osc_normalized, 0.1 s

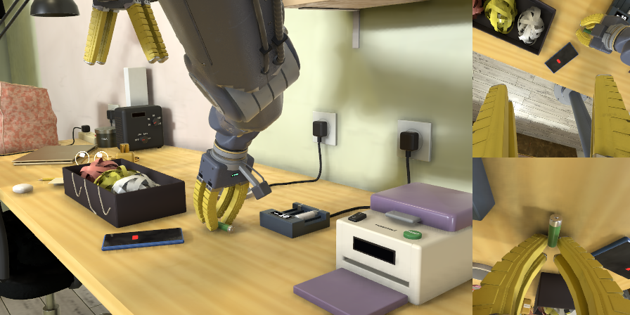R 797 10 11, 22 31 -93, -84 54 -2, 11. L 741 150 326, 0 0 -100, -11 -99 0, 110. Camera -101 -339 337, 93 31 -20, 31 -95 -3

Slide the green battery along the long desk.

[-0.049, -0.015, 0.016, 0.008, 0.002, 0.164, 0.85, 0.000, -0.001, 0.000, 0.000, 0.000, 0.000, -1.00]
